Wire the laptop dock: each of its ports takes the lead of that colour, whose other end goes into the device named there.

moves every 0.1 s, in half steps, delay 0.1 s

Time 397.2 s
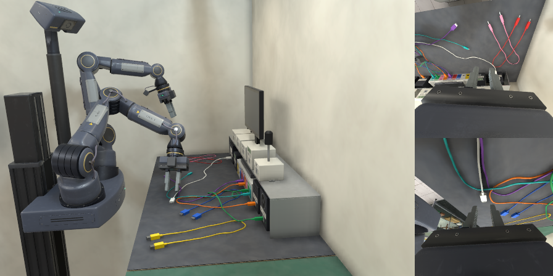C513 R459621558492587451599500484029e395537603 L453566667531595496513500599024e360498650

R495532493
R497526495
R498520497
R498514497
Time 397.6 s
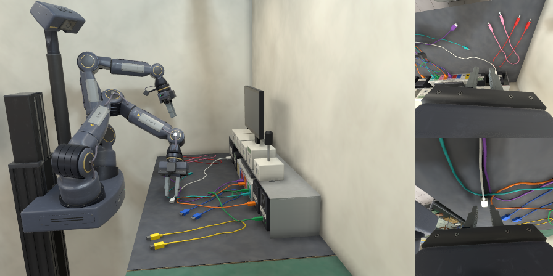C513 R459627557492586450599500486026e397539604 L453566667531595496513500599024e360498650

R499508498
hold
hold
R499498498502500499474
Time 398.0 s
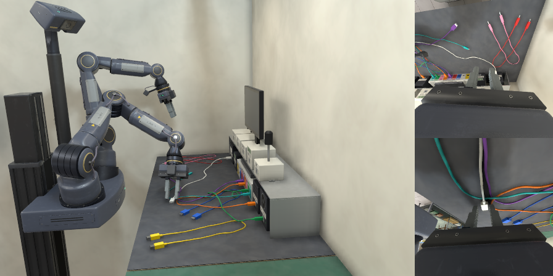C513 R459629557492586450599500486026e397540605 L453566667531595496513500599024e360498650

hold
hold
hold
hold
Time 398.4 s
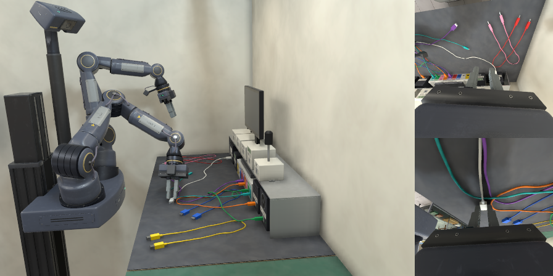C513 R459629557493587451599500486015e397540605 L453566667531595496513500599024e360498650

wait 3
R501476502500498500500
R506452508500496500500
R525440524499482498500
R544442542497468500500
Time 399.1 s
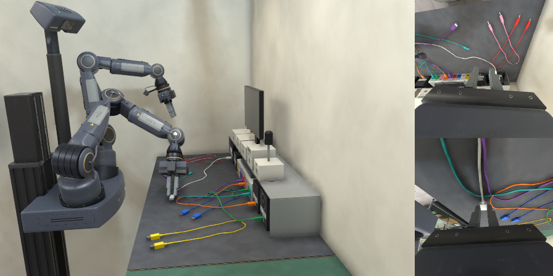C513 R459626558493587451599500487015e396538604 L453566667531595496513500599024e360498650

R556458558496458501500
R561474565497452500500e495504503
R559484566497450500500
R558484569499448498500
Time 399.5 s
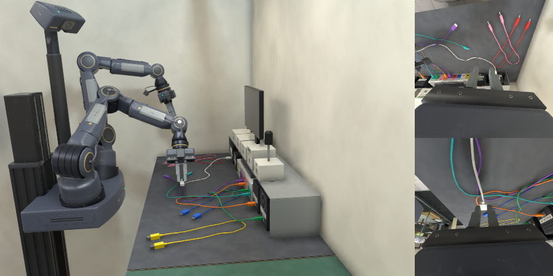C513 R470615569507586449599500515015e393536603 L453566667531595496513500599024e360498650

R556484568499448498500
R556484568499444498500
R553486568498444497500
R553486568498446497500
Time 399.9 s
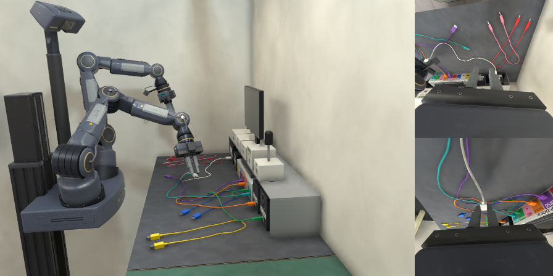C513 R481613582524585453589500546015e394536603 L453566667531595496513500599024e360498650

R553484568499446496500
R555484567500446497500
R556486566500444497500
R561486565500444497500
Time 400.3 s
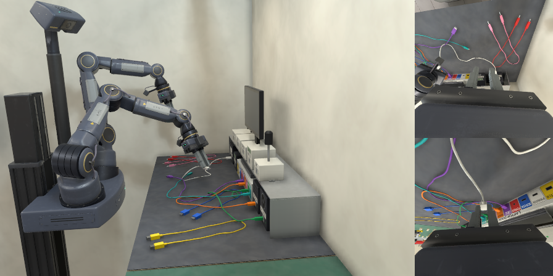C513 R494609598544583467560500580015e396534601 L453566667531595496513500599024e360498650

R563486561499448496500
R565490561499450496500
R568510558500450497500
R565534550500452497500
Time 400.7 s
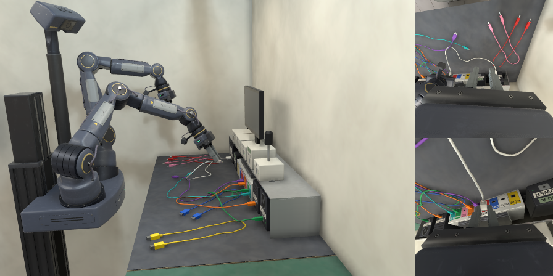C513 R507607612555582485526500597015e405532596 L453566667531595496513500599024e360498650

R550554533500460497500
R536566523502466496500
R522562511502480499500
R512550504
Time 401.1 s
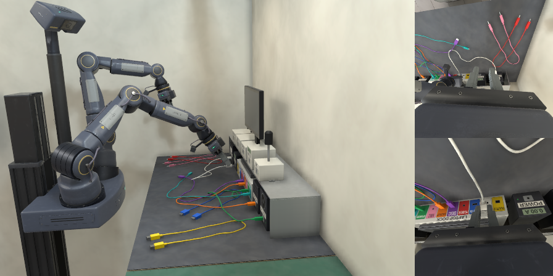C513 R519617621558581503496500600015e418536593 L453566667531595496513500599024e360498650

R506528501
R503508498502500499500
hold
hold
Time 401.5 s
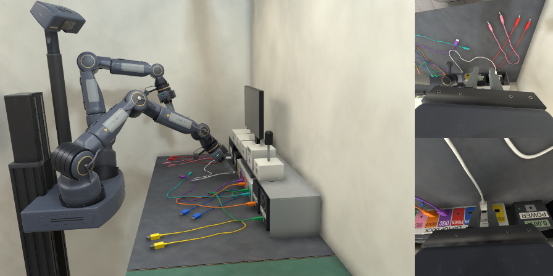C513 R521624622558581505492499600015e422540593 L453566667531595496513500599024e360498650

R500500497
hold
hold
hold
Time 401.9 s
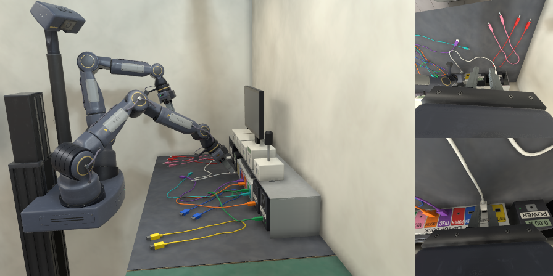C513 R521624621559581505492499600015e423540593 L453566667531595496513500599024e360498650

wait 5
R499496498
hold
hold
hold
R502498499500498500500
R506498498499496498500
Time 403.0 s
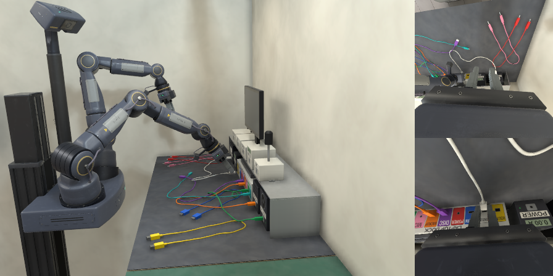C513 R521624621558581505492499600015e422540593 L453566667531595496513500599024e360498650

R510498497
R513500498
R514500500
R514498500
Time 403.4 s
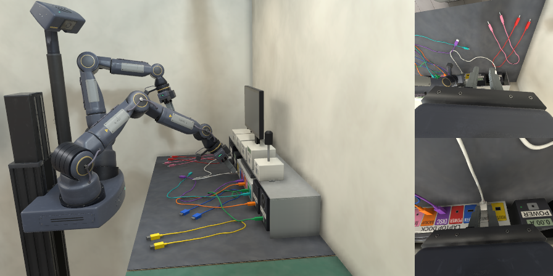C513 R524624621559581506491500600015e424541592 L453566667531595496513500599024e360498650

R516498501
R520498501
R524498500
R524498500e510518503
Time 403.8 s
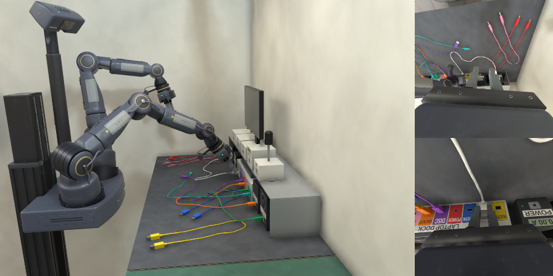C513 R526624622558582505491500600015e426543591 L453566667531595496513500599024e360498650

R522496499
hold
hold
hold
R508496497
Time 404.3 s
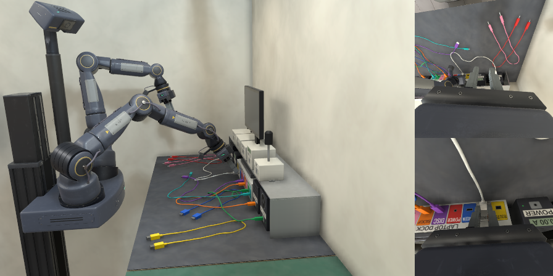C513 R526624622556583505491500600015e427544591 L453566667531595496513500599024e360498650

R496496498
R493496497
hold
hold
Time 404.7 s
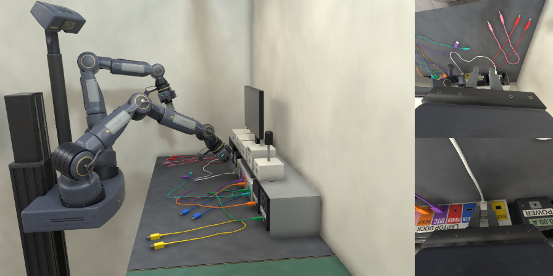C513 R526624622559581506491500600015e426543592 L454566667530595496513500599024e360498650

R496496498500500500510
R496496498500500500509
hold
hold
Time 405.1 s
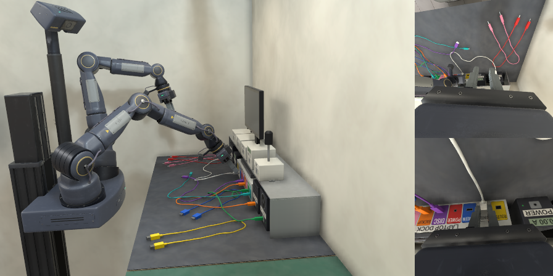C513 R526624622559581506491500600020e426543592 L454566667531595496513500599024e360498650

R495494496
R487478495
R476456490
R458438476
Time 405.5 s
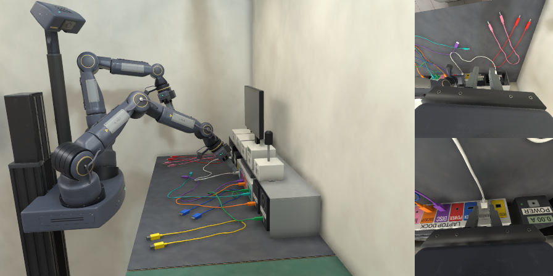C513 R524621621559581506491500600024e424541592 L453566667531595496513500599024e360498650

R444430459500498503500
R435436443499496506500
R434448431499496508500
R435456421499496508500
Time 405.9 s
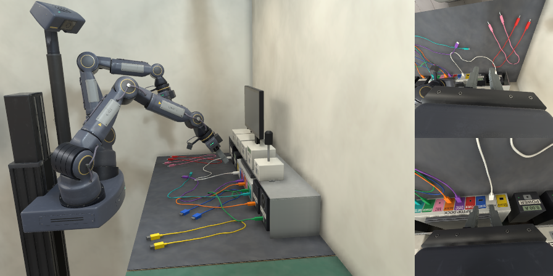C513 R513608612557582507489500599024e415526586 L453566667531595496513500599024e360498650

R438460416499496508500
R442464411499496508500
R447464410500496510500
R451462407498494511500
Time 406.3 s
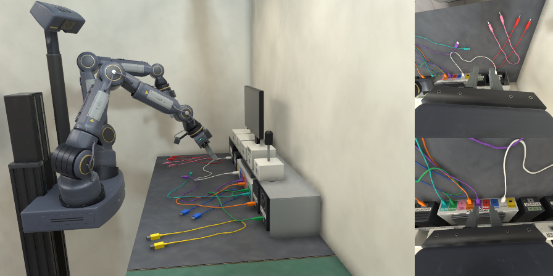C513 R500600595552585508486500599024e407511572 L453566667531595496513500599024e360498650

R455460405497494510500
R459460404497494510500
R462460404497496510500
R464458401497496510500
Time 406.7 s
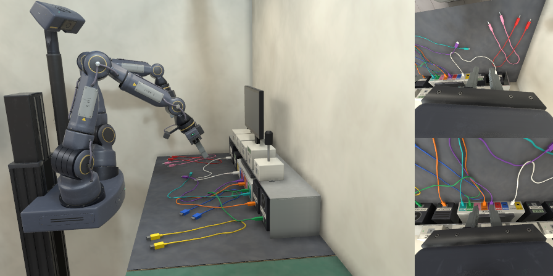C513 R491592576546589509481500598024e401502553 L453566667531595496513500599024e360498650

R465460405499494508500
R465458405499494508500e466486417
R465460405497496510500e465492422
R465460405497496510500e462498419
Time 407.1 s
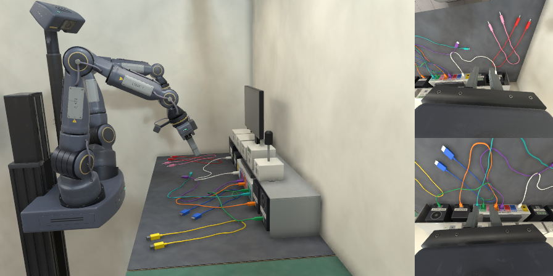C513 R484584556540591510477500597024e394497534 L453566667531595496513500599024e360498650

R464460403497496510500
R461458407497494510500
R460458406497496507500
R459460407497496507500
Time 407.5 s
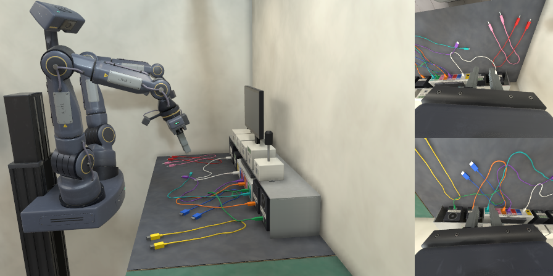C513 R477576537533594510473500596024e385498515 L453566667531595496513500599024e360498650

R457460408
R461464420498498504500
R468470434
R478476455
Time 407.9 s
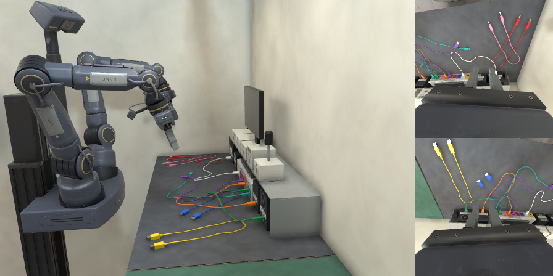C513 R469569520530595510471499596024e377507492 L453566667531595496513500599024e360498650

R484482470498500501500
R490490485
R497496495
hold
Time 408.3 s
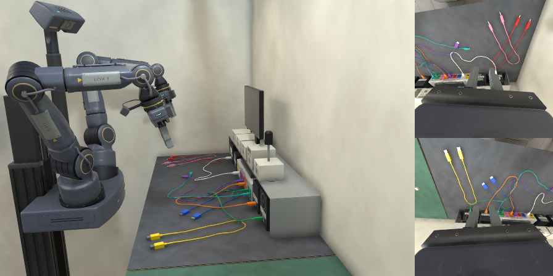C513 R466566513529595509471500596024e374511485 L453566667531595496513500599024e360498650

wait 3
R498500501
hold
R497500502
hold
R498498501
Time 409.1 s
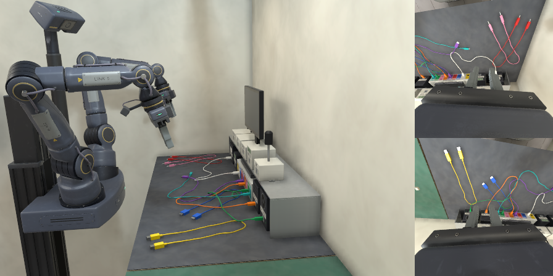C513 R466566513529595509471500596024e374511486 L453566667531595496513500599024e360498650

hold
B500496500
B500483500
B500468500
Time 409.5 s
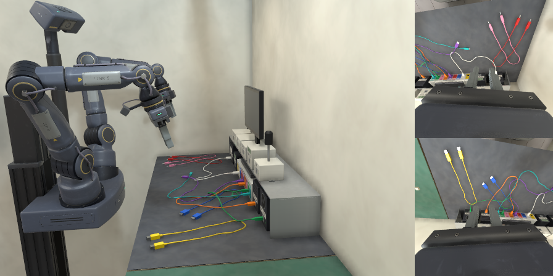C513 R466566513529595509471500596024e374510485 L453566666531595496513500599024e360498650

B500457500
B499457500
B499467500
B500484500
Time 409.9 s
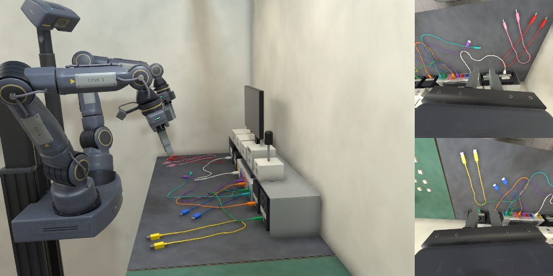C513 R467566495529595509471500596024e375511470 L455566648531595496513500599024e361498634

hold
hold
hold
hold
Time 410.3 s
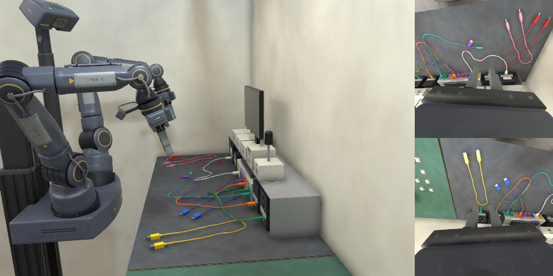C513 R468566494529595509471500596024e375510466 L455566648531595496512500599024e362498630

hold
hold
hold
L497512507499514498500
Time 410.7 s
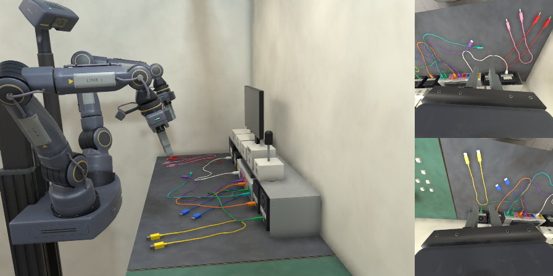C513 R468566494529595509471500596024e375510466 L455566647531595496513500599024e362498630

L498528514500528497500
L497540520499544496500
L496544522498554497500
L495546523497560495500
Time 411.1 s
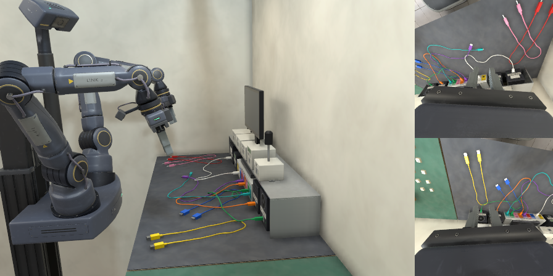C513 R468566494529595509471500596024e375510466 L455572650531594488535500594024e363499633

L493544522497562495500
L492542520498562494500
L493540517498562497500
L494536516498562497500
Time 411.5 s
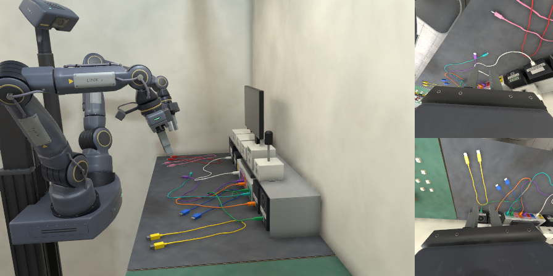C513 R468566494529595509471500596024e375510466 L454582654525593474572500569024e369501641

L493536517496562498500
L491534519495562496500
L490534517496562498500
L490534517496562498500e534536555
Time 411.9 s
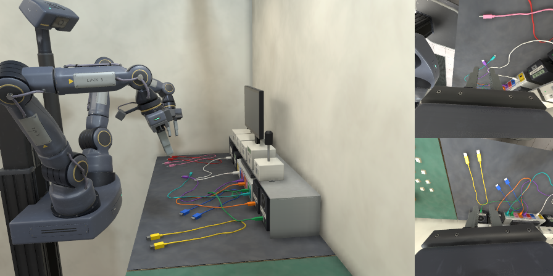C513 R468566494529595509471500596024e375510466 L453588657514592463593501536024e377505652

L490534517494562499500
L489536520494560499500
L489536520496562501500
L489536520496562501500
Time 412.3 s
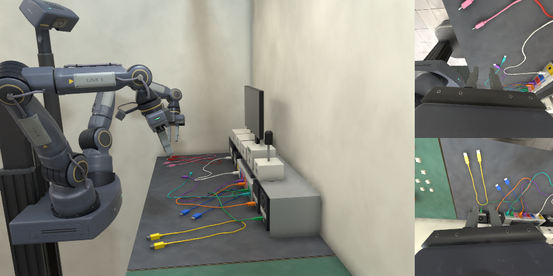C513 R468566494529595509471500596024e375511466 L451596661497590457600500493024e384513663

L488538521496562501500
L489540522496562501500
L490540524497562502500
L491542526497562502500
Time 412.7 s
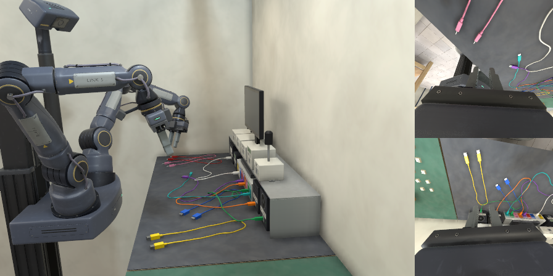C513 R468566494529595509471500596024e375511466 L449605666475589461584500445024e392522671

L490546527497560502500
L492546523498554504500
L492544520500546503500
L494542516500530503500
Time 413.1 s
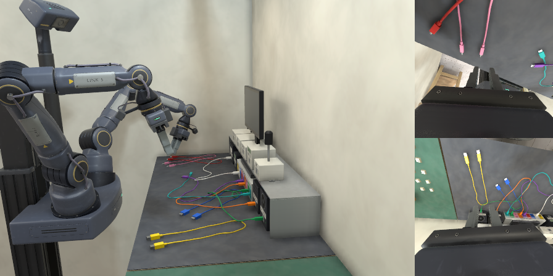C513 R468566494529595509471500596024e375511466 L447615672458587473554500416024e400531675

L495536511500514500500
L496522505
hold
L499500498500500500500
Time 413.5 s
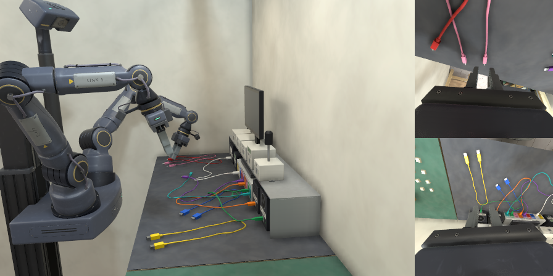C513 R468566494529595509471500596024e375511466 L447621674455587477545500411024e404535677

hold
hold
hold
L498508501
L501520502500498500500
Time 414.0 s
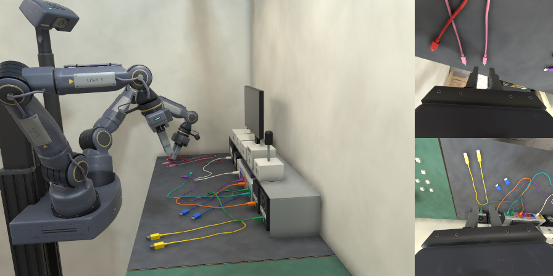C513 R468566494529595509471500596024e375511466 L447621674455587477545500411024e404535677

L501528502
L501528502500498500500
L501526502
L501522502
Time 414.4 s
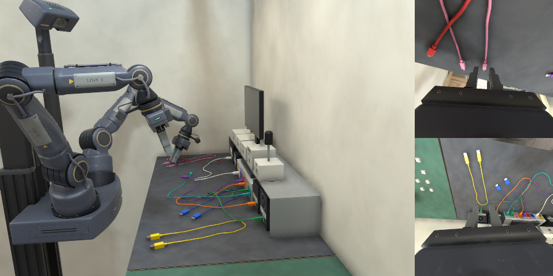C513 R468566494529595509471500596024e375511466 L447626674455586477546500411024e405538678

L500516500
L499510498
hold
hold
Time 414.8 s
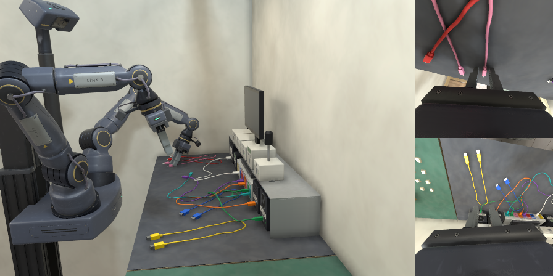C513 R468566494529595509471500596024e375511466 L448631674455586477546500411024e407540679

L497498500500500500476
hold
hold
hold
hold
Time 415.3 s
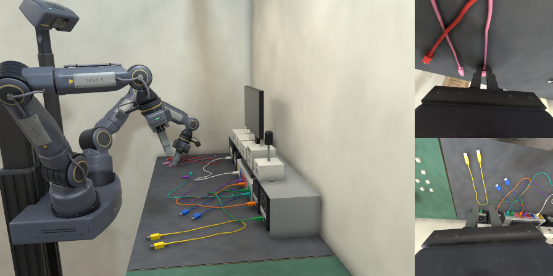C513 R468566494529595509471500596024e375511466 L448631674455586477546500411011e407540679

hold
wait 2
L506480488502498499500
L515462472500494500500
L529452450500480500500
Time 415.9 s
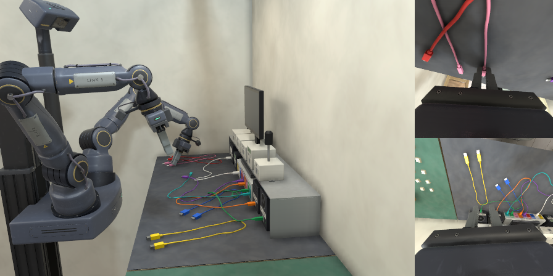C513 R468566494529595509471500596024e375511466 L448629674456586477547500412009e407540678

L542456428500464500500
L548464419500452500500
L549472417498448501500
L548478419497446500500
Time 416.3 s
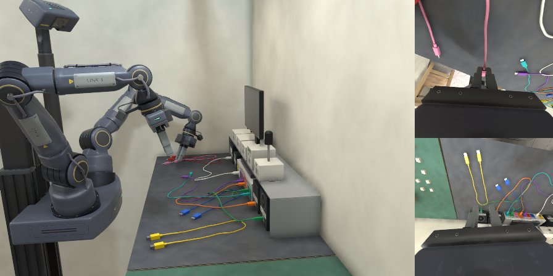C513 R468566494529595509471500596024e375511466 L457620659463587466569501427009e408535675

L548480422499444498500e501488492
L547482428500444500500
L546486430500444500500
L547488428499442498500
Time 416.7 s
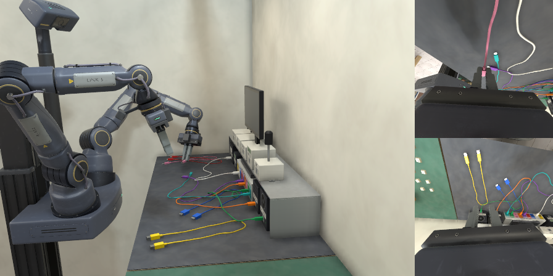C513 R468566494529595509471500596024e375510466 L468616643479586454592500460009e409533672

L545488432499444498500
L544488434497442500500
L544488437498442501500
L545490439500442500500
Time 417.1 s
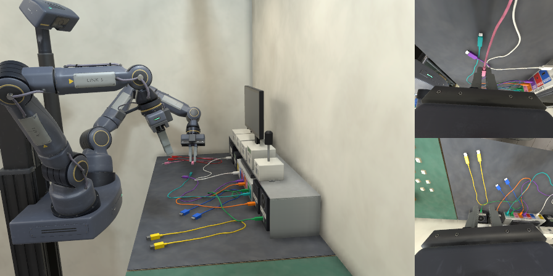C513 R468566494529595509471500596024e375510466 L476615630497586449600500495009e409528668

L545490436500442500500
L545490439499440498500
L545490439499440498500
L546492440500440497500
